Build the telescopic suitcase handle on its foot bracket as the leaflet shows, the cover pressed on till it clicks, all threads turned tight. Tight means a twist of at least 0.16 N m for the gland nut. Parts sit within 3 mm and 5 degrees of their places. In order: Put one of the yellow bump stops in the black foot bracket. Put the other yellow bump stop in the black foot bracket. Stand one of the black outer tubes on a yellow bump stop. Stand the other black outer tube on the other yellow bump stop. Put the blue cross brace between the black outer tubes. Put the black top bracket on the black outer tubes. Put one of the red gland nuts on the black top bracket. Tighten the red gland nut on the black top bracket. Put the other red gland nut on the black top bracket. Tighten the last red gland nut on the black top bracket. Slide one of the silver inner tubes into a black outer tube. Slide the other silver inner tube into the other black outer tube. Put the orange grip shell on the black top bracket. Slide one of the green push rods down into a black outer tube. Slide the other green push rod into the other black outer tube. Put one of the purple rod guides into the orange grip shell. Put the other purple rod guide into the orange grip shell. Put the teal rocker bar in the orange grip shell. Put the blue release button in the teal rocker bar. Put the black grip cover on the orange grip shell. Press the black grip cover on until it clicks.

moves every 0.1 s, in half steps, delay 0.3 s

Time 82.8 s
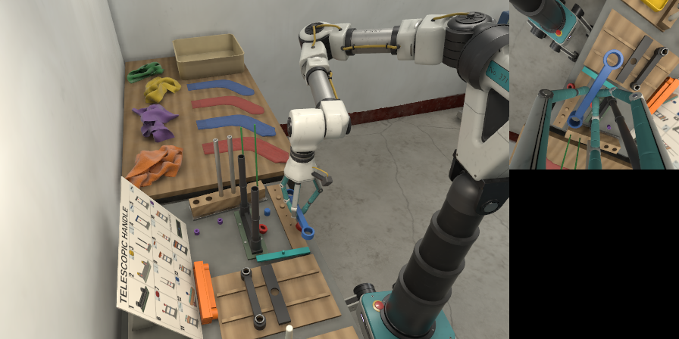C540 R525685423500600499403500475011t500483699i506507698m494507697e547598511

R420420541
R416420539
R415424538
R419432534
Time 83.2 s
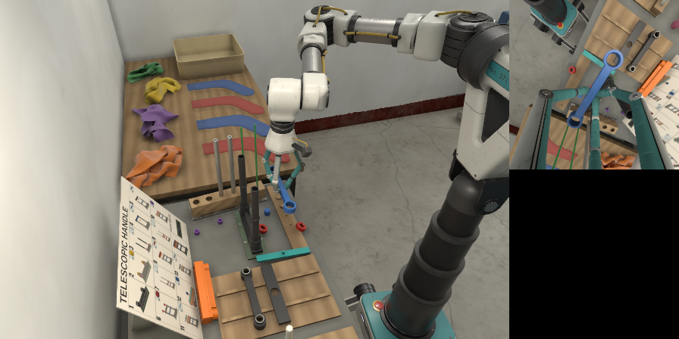C540 R513671434500600500403500475011t500483699i506507698m494507697e550589517

R429448529
R454486519
R478520508e499504498
R496534501
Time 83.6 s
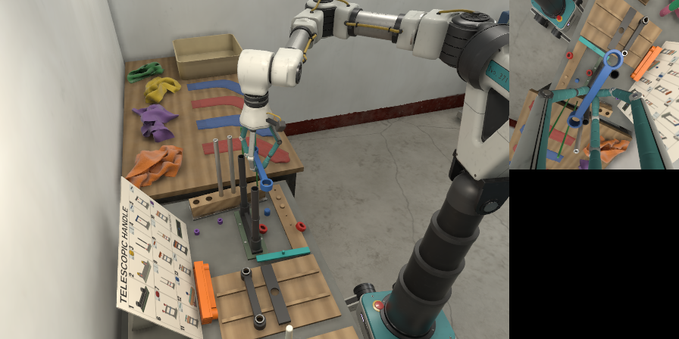C540 R497658441500600500403500475011t500483699i506507698m494507697e549583517

R502526499
R503514497
R503510497
hold
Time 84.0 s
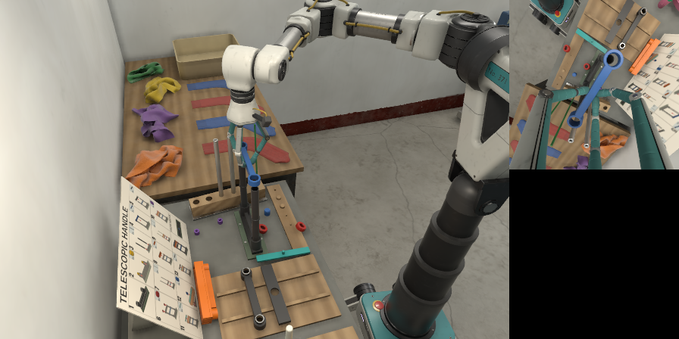C540 R491659444500600500403500475011t500483699i506507698m494507697e548582516

hold
R503498497
hold
Ri495491497m506492497
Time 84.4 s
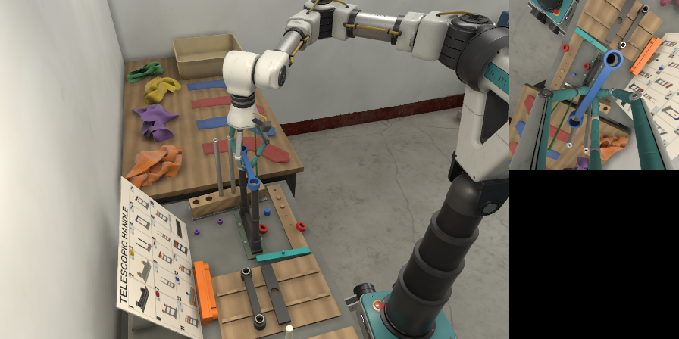C540 R491661444500600500403500475011t500483699i506507698m494507697e548584516

hold
R502500496499498496500
R502504496498496491500i493493497
R499506496500494490500
R500506497
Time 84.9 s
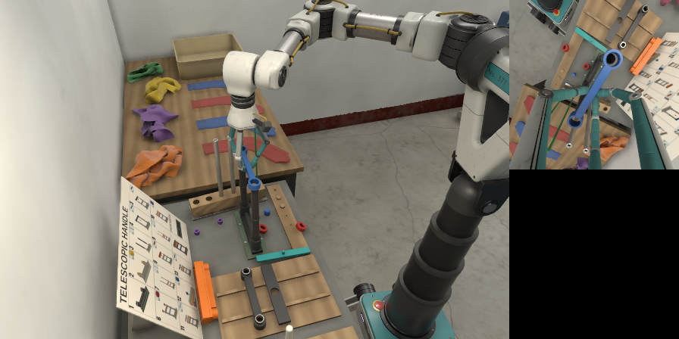C540 R491661444500600500403500475011t500483699i506507698m494507697e548584516

R502504496
R503504497
R503504497
R502506499
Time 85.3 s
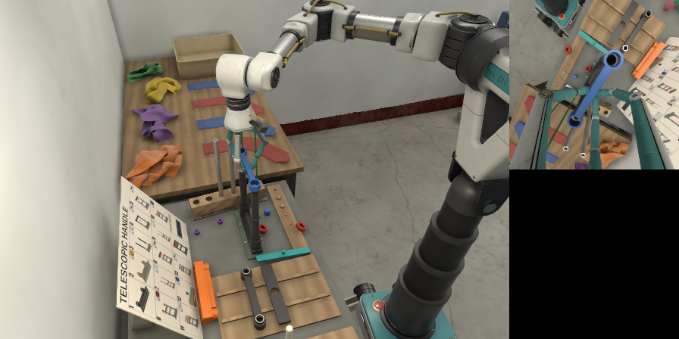C540 R491663443505600499404505473011t500483699i506507698m494507697e547584514

R502508499
R503508497
hold
R503500497
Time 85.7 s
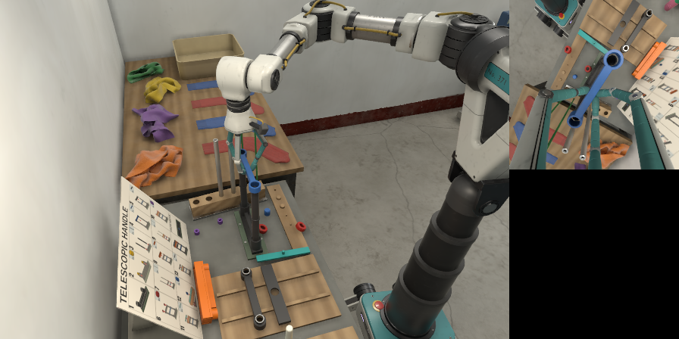C540 R491664443505600499404505473011t500483699i506507698m494507697e547585514

hold
hold
R504506499
R504516499500502500500i495492497m507493497
R504524499502504499500
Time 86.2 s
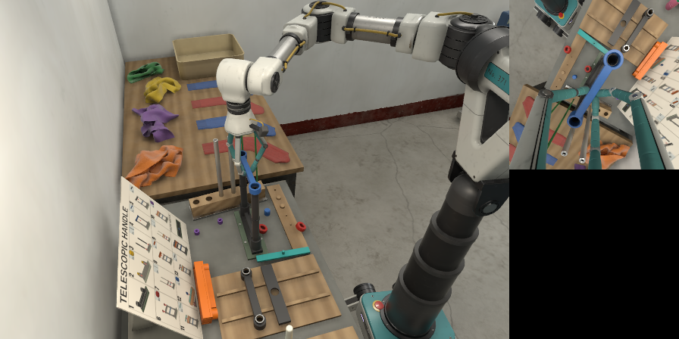C540 R491665443505600499404505473011t500483699i506507698m494507697e547586513

R503526497
R503536497500502500500
R503548497
R504560499
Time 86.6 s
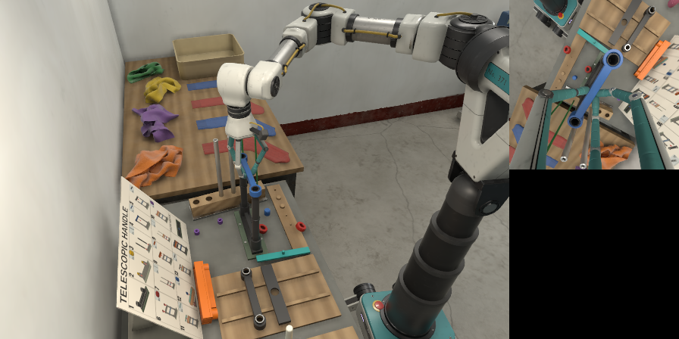C540 R491669444506600500404505474011t500483699i506507698m494507697e547587513

R503568497e501530494
R503566497e499528493
R502558499e501526494
R503544500e499520496
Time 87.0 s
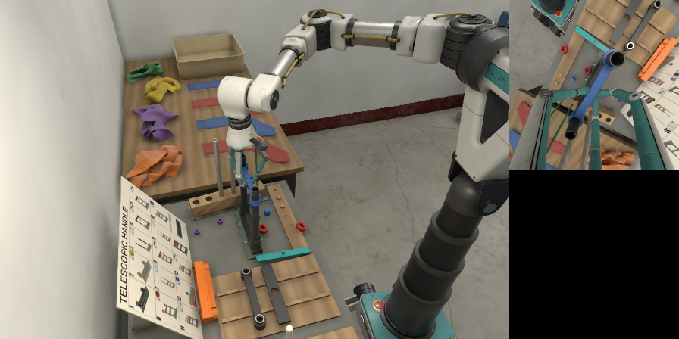C540 R491678443506600499403505475011t500483699i506507698m494507697e547591513

R504534499i494493497m505492497
R503526497
R503522497t500509498i495494498m504494498
R502514499t500503499i499498499m502498499
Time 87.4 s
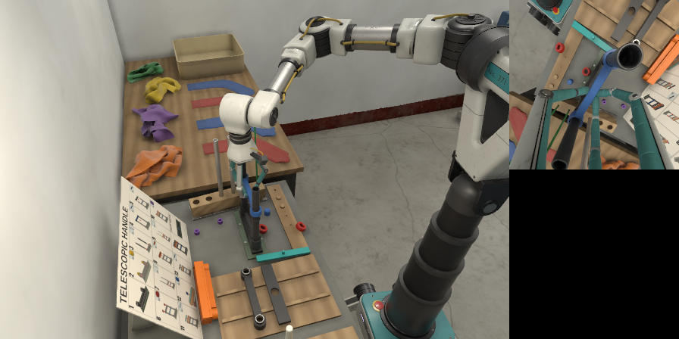C540 R491689444506600500403506474011t500483699i506507698m494507697e546596511

R502506499t500499500i501500500m500501500
Rt500499500i501501500m499501500
Rt500499500i502501500m498501500
Rt500498500i502501500m497501500
